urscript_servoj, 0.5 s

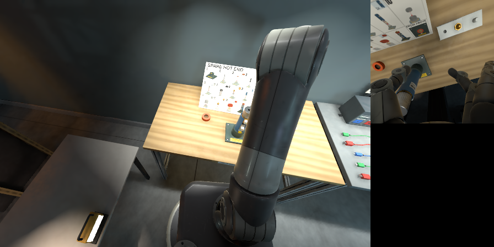R joints -1 33 -37 93 1 73 57, 573 -250 1010, -1 0 -100, -49 -87 0, 92, tips 0 -65 176, 30 122 159, 0 50 177, -30 124 157. Torso joints 746. Base. Head 4 55. Camera 12 162 1605, 58 4 -82, 7 -100 0
servoj([-0.0196, 0.5697, -0.6464, 1.6240, 0.0168, 1.2793, 0.9926])
rq_move(101)
set_thumb([0.000, -0.065, 0.176])
set_index([0.030, 0.122, 0.159])
set_middle([0.000, 0.050, 0.177])
set_ring([-0.030, 0.124, 0.157])
set_torso([0.746])
set_base([0.000, 0.000, 0.0000])
set_head([0.0728, 0.9554])

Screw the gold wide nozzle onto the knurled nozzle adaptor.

servoj([0.2614, 0.7370, -0.4365, 1.4161, -0.0166, 1.2516, 0.3136])
rq_move(167)
set_thumb([0.000, -0.047, 0.174])
set_index([0.030, 0.125, 0.157])
set_middle([0.000, 0.027, 0.160])
set_base([0.000, 0.000, -0.0002])
